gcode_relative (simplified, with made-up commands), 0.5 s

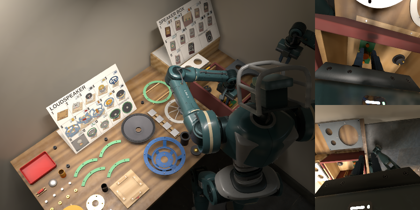R 407 -274 311, -1 -1 -100, -73 -69 1, 22. L 372 -3 82, 2 -2 -100, 81 58 0, 22. Base. Camera -573 504 1430, 58 -8 -81, -14 -99 0

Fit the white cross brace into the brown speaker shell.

T2 G91 G1 X61.3 Y32.3 Z78.9 A0.2 B0.7 C21.7 S45.9
